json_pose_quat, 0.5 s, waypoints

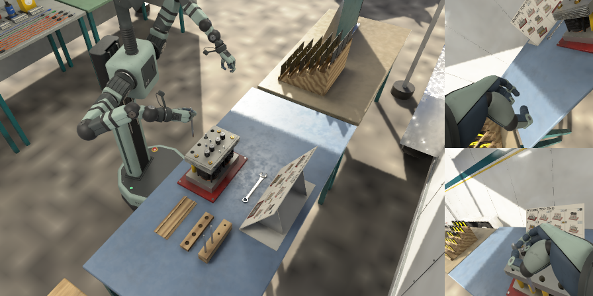R 473 -261 378, 17 88 -44, 98 -20 -2, 0, tips 14 29 91, 16 46 92, 5 37 56, -8 35 50. L 500 203 282, 0 0 -100, -96 29 0, 14, tips 14 -21 90, 14 -59 91, 5 -36 62, -8 -34 56. Base. Camera 983 -1350 1428, -22 64 -74, 95 31 -1
{"right": {"position": [0.473, -0.261, 0.378], "rotation": [0.341, -0.662, -0.532, -0.404], "gripper": 0.000, "thumb": [0.014, 0.029, 0.091], "index": [0.016, 0.046, 0.092], "middle": [0.005, 0.037, 0.056], "ring": [-0.008, 0.035, 0.050]}, "left": {"position": [0.500, 0.203, 0.282], "rotation": [0.001, -0.595, 0.804, -0.002], "gripper": 0.014, "thumb": [0.014, -0.021, 0.090], "index": [0.014, -0.059, 0.091], "middle": [0.005, -0.036, 0.062], "ring": [-0.008, -0.034, 0.056]}, "base": [0.000, 0.000, 0.000]}

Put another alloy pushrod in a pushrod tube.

{"right": {"position": [0.510, -0.295, 0.379], "rotation": [0.279, -0.733, -0.430, -0.448], "thumb": [0.015, 0.032, 0.089], "index": [0.016, 0.044, 0.091]}, "left": {"index": [0.014, -0.058, 0.092]}}
